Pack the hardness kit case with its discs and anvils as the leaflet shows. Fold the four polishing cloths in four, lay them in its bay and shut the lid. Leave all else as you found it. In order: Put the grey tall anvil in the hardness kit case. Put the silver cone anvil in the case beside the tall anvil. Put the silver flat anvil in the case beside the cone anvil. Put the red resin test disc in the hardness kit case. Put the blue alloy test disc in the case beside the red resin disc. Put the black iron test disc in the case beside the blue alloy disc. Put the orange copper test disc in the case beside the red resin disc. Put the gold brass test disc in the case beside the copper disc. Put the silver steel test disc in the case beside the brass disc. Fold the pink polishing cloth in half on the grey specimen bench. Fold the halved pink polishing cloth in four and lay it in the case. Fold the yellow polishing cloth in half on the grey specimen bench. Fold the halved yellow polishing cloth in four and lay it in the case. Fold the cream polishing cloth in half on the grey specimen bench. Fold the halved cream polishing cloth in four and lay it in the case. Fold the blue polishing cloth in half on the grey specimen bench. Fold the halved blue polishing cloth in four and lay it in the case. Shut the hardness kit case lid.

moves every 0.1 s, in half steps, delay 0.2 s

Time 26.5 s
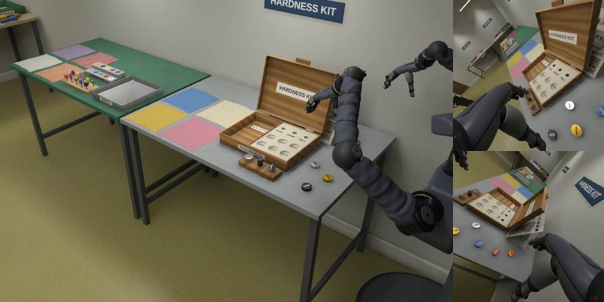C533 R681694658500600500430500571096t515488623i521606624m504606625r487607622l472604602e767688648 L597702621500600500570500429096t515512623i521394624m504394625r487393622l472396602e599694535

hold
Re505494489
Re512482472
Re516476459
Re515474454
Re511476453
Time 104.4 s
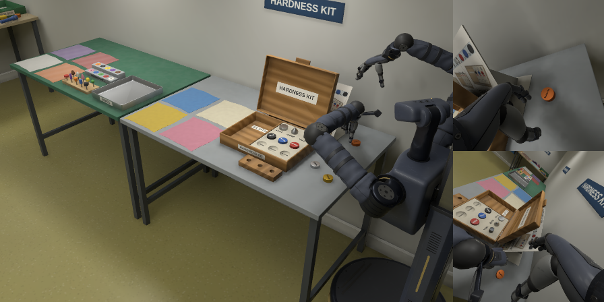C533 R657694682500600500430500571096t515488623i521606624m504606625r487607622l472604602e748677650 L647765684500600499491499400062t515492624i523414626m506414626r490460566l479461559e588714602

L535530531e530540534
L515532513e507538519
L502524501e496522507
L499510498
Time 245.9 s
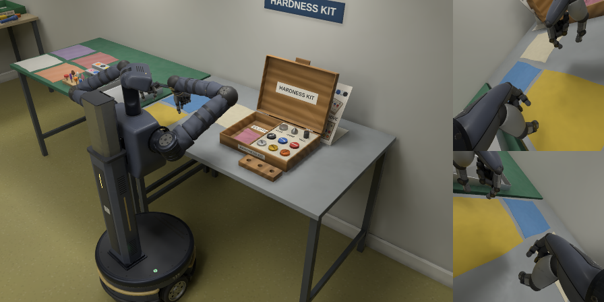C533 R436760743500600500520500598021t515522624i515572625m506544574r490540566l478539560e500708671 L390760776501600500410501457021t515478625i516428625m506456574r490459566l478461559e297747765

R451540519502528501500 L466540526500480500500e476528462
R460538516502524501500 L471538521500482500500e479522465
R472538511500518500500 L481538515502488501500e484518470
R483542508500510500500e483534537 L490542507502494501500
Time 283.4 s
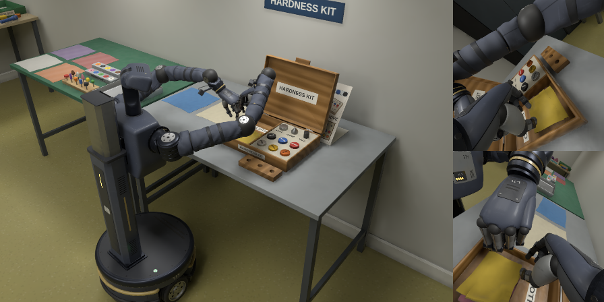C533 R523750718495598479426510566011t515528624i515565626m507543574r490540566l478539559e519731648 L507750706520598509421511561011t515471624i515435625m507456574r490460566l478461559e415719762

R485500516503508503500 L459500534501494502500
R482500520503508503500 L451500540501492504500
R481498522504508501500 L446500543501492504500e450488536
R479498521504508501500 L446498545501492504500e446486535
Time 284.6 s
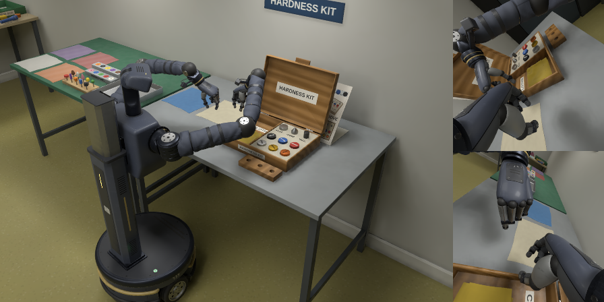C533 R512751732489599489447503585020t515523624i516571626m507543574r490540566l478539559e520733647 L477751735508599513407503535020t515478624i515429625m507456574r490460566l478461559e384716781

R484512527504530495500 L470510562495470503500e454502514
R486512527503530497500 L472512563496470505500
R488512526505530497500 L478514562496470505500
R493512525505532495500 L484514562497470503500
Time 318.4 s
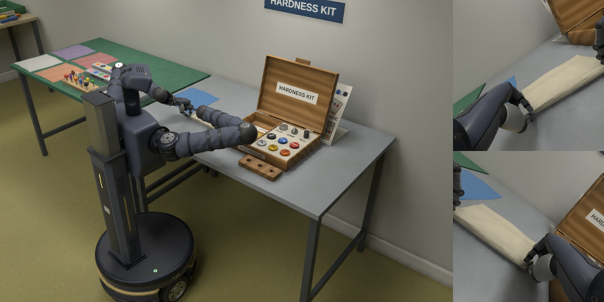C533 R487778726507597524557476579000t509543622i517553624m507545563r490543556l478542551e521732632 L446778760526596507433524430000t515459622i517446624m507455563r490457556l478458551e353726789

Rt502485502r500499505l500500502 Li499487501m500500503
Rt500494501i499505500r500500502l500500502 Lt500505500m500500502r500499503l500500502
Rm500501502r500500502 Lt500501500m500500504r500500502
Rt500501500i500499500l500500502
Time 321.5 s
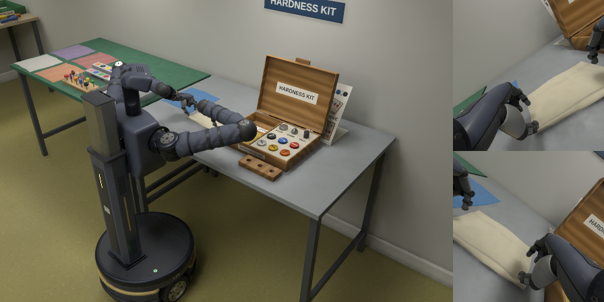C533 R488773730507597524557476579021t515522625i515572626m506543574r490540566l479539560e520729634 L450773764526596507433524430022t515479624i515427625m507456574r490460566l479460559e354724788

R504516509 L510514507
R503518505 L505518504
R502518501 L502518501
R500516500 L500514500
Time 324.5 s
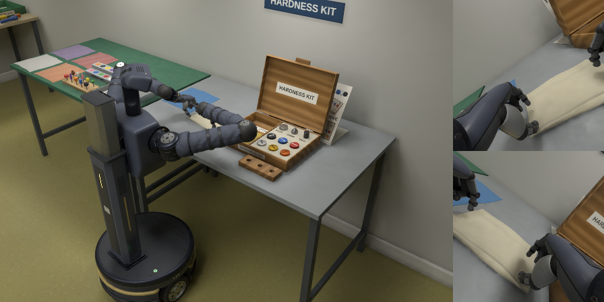C533 R487776730506597524557477579021t515522625i515572626m506543574r490540566l479539560e520730635 L451775764526596507433523429022t515479624i515427625m507456574r490460566l479460559e355725789

R493496481487508515500 L486496484488504513500
R493500479487510517500 L486500484485504515500e495484495
R493502481487510517500 L488502484485506515500e495488496
R494510486490506512500 L489510487491504510500
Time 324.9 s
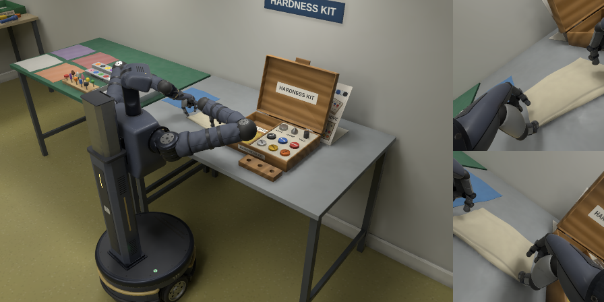C533 R485774727498599516562489578021t515522625i515572626m506543574r490540566l479539560e520728634 L449774761518598498430512430022t515479624i515427625m507456574r490460566l479460559e354723788

R496518493 L492518491495502505500
R497522495 L497522497
R499520498e500502500 L500520500
R500516500 L500516500
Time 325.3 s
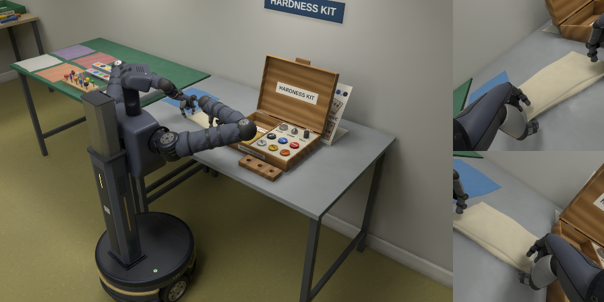C533 R484776723490599510566499575021t515522625i515572626m506543574r490540566l479539560e520728634 L446776758510599490427501431022t515479624i515427625m507456574r490460566l479460559e353722788

R500510500 L500510500
R500504500 L500506500
hold
R500500500
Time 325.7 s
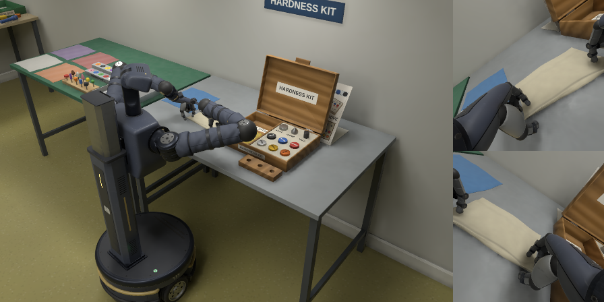C533 R484780723490599510566499575021t515522625i515572626m506543574r490540566l479539560e520729634 L446779758510599490427501431022t515479624i515427625m507456574r490460566l479460559e354724788

hold
Rt500503500i500496500 L500498500t500496500i500503500
R500494500t500505499i500495499m500500499r500500499 L500492500
R500486500t500502500i500497500m500501500r500501500 L500486500t499500500i500501500
R503478503 L503480503t500495499i500505499m500500499r500500499
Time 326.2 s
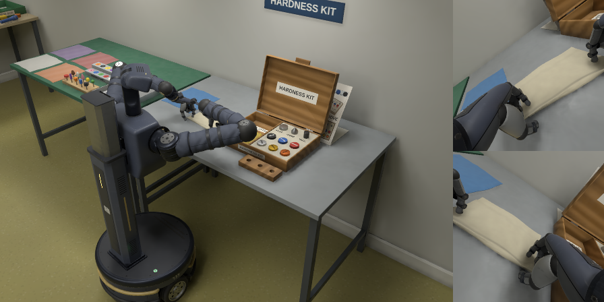C533 R484780723490599510566499575019t515523625i515570626m506543574r490540566l479539560e520729634 L446779758510599490427501431019t515477624i516429625m507456574r490460566l479460559e354724788

R508476509m500500501 L508476509t500499500i500501500m499500500r499500500
R516482517 L518480518t500495499i500504499m500500499r500500499
R524490526498500499500 L526488526498498499500t500501501i500499501m500500501r500500501
R527496529 L529496529t500496500i500503500m500500499r500500499
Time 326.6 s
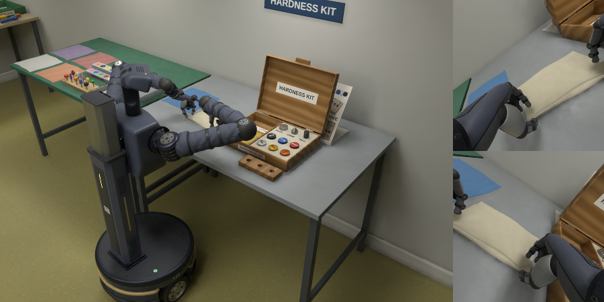C533 R486775725490599510566499575017t515524625i515569626m506543575r490541566l479539560e520727634 L448774760510599490427501431014t515474624i516432625m506456574r490460566l479460559e354722788

R527498529498500499500 L529498531498500499500t500502501i499499501m500500501r500500501
R527498529 L529498529499500498500e508502502
R527498529 L527498529497498497500m500500501e510502501
R527498529499498498500 L527500530e512504501
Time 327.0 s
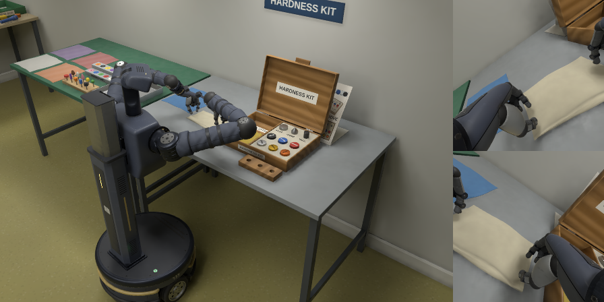C533 R491774730490599508566500575017t515524625i515569626m506543575r490541566l479539560e520728637 L454774766511599488428500431013t515473624i515432625m506456574r490460566l479460559e356723788

R527500529 L529500531499500498500t500501500e512504501
R527502529 L529502531499500498500e515504500
R526506526498500499500 L528506527499498498500
R520514518 L519514520
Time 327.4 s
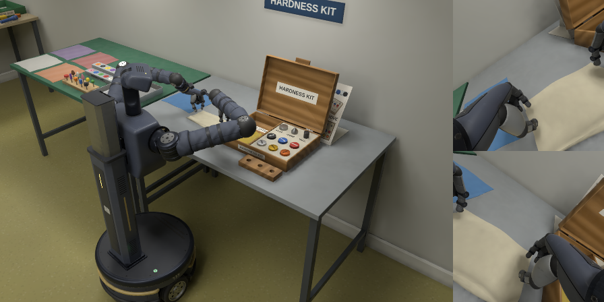C533 R497774738491599507565500576017t515524625i515569626m506543575r490541566l479539560e519728641 L461774773512598487428499430016t515475624i515431626m506456574r490460567l479460559e360724789

R511522512 L511520512
R505520505 L505520505
R502516501e500500500 L501516502
hold
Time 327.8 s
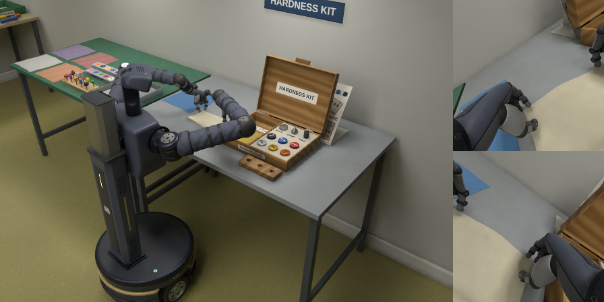C533 R500777741491599506565501576017t515524625i515569626m506543575r490541566l479539560e519730643 L464777776513598486429500430016t515475624i515431626m506456574r490460567l479460559e362726789

hold
L498500499
hold
hold
hold
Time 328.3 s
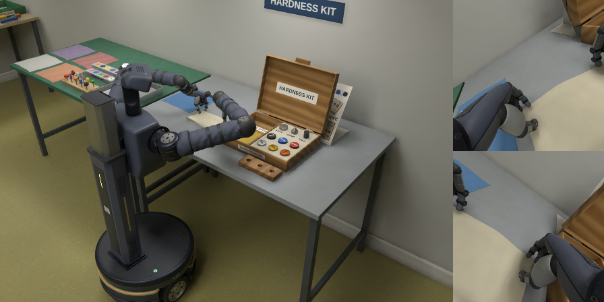C533 R501779741492599506565501576017t515524625i515569626m506543575r490541566l479539560e519730643 L463779776513598487429500430016t515475624i515431626m506456574r490460567l479460559e362727789

R500502500
L500502500
R500504500 L500504500
R500506500 L500506500
R498508499 L501508498
R500506500 L501506498
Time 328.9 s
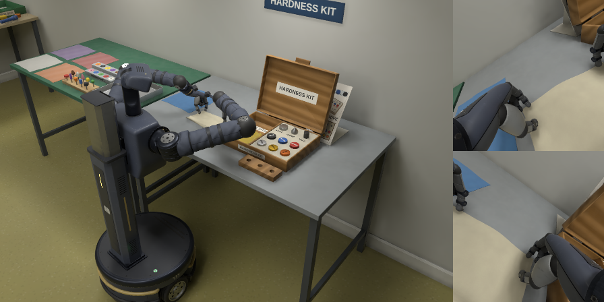C533 R501779741492599506565501576017t515524625i515569626m506543575r490541566l479539560e520730643 L463779776513598487429500430016t515475624i515431626m506456574r490460567l479460559e362727789

R500504500 L500504500
R500506500 L500506500
hold
hold
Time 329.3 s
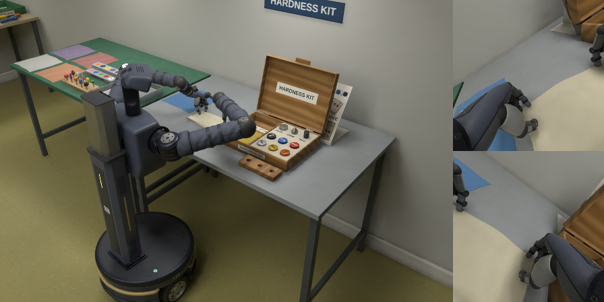C533 R501780741492599506565501576017t515525625i515569626m506543575r490541566l479539560e520730643 L464780776513598487429500430016t515475624i515431626m506456574r490460567l479460559e362727789

Rt500505500i500494500 Lt500495500i500506500
hold
Rt500506500i500494500 Lt500495500i501506500
Rt500505500i501494500 Lt500495500i501506500
Rt500505500i501494500 Li501506500
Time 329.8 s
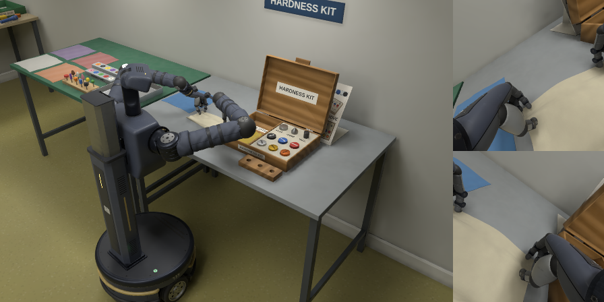C533 R500780740492599507565501576011t515528625i515564626m506543575r490541566l479539560e520731643 L463780776513598486429500430010t515471624i515436626m506456574r490460567l479460559e362728789

Rt499505500i500493500 Lt499495500i500506500
Rt499506500i500493500 Lt499495500i500506500
Rt500506499i501492499 Lt500495500i501507500
Rt499507499i501492498 Lt499494500i501507499
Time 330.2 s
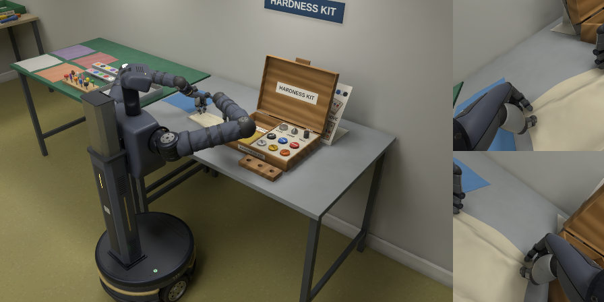C533 R500780740491599507565501576004t516532625i516558626m506543575r490541566l479539560e520731643 L463780776513598486429500430002t516467625i516443626m506456574r490460567l479460559e362728789

Rt499507499i501493498 Lt499494500i501508498
Lt499493499
Rt500503499 Li501505499r500500499
Rt500501499 Lt500487496i502511496m500500498r500500498l500500499
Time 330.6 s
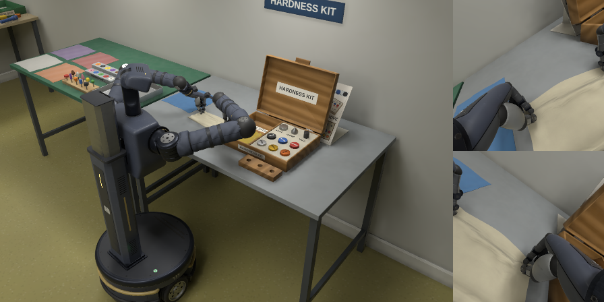C533 R500780740491599507565501576000t515537625i517551625m506543575r490541566l479539560e520731643 L463780776513598487429500430000t516463625i517450625m506456574r490460567l479460559e362728789

Lt501481493i503517493m500500497r500500497l500500497
Lt501478492i503518492m500500497r500500497l501500497
Rt500506499m500500499r500500499 Lm500500497r500500497
Rt500512496i501491496m500500497r500500497l500500498 Lm500500497r500500497l501499498
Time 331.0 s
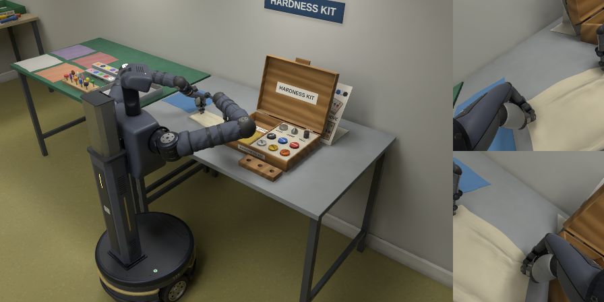C533 R500780741492599507565501576000t516536625i517550625m506543575r490541566l479539560e520731643 L464780776513598486429500430000t515461625i518452624m506456572r490460564l479460557e362728789

Rt501518493i503485493 Li503518492m500500497r500500497l500500498
Rt501518493i503484493m500500497r500500497l501500497 Lt502479492m500500497r500500497l500500498
Rm500500497r500500497 Lm500500497r500500497l500500498
Rm500500497r500500497l501501497 Lm500500497l500499498
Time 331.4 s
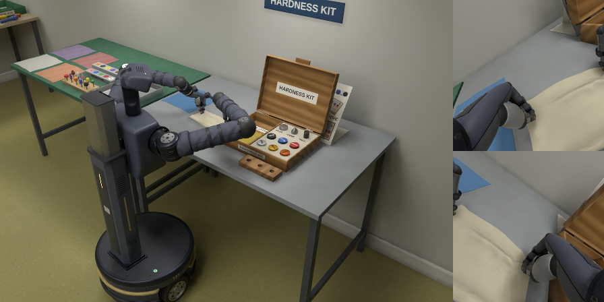C533 R500780740492599507565501576000t515540623i517548624m506543572r490540564l479539558e520731643 L464780776513598486429500430000t515461625i517453624m506456568r490460561l479460554e362728789

Rm500500497r500500497 Lm500500497r500499498l500499498
Rm500500497r500500497l500500498 Lm500500497
Rm500500497l500500498 Lm500499498l500499499
Rm500500497r500501497l500500498 Lr499499499l500499499
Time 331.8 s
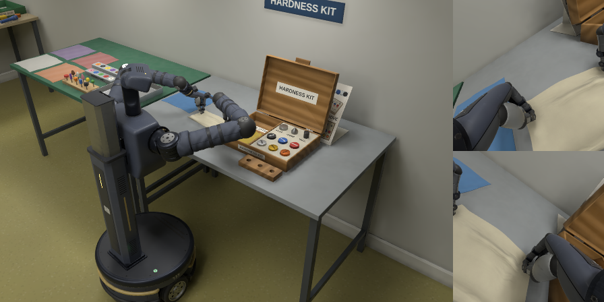C533 R500780741492599507565501576000t515540623i517549625m506543568r490540560l479540554e520731643 L464780776513598486429500430000t515461625i517453624m506456564r491460558l479459552e362728789

Rm500500497l500501498
Rm500501498 Lr500499499
Rm500501498r499501499l500501499 Lr500498499
Rm500501499l500501499
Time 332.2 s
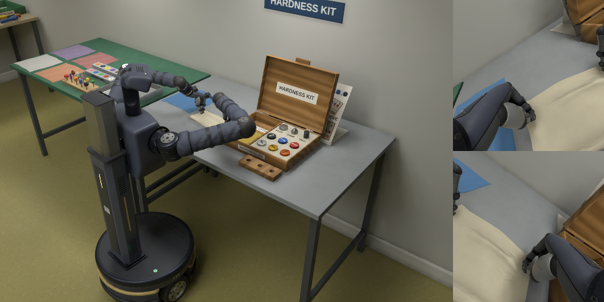C533 R500780741492599507565501576000t515540623i517549625m506544564r490541557l479541552e520731643 L464780776513598486429500430000t515461625i517453624m506455563r490459556l478458551e362728789

Rr500501499
Rr500502499
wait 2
L499502502
L499496502
L502490501499502502500
L502486499501504502500
hold
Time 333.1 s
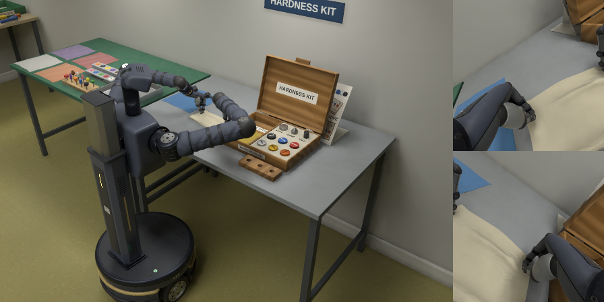C533 R500780741492599507565501576000t515540623i517549625m506545563r490543556l478542551e520731643 L463780776513598486429500430000t515461625i517453624m506455563r490457556l478458551e362727789

hold
hold
Lt501497499i500497501m500501503r500501503l501501503
L502500501i500496501m500501506r500502505l501502505
Lt500500499i499495501
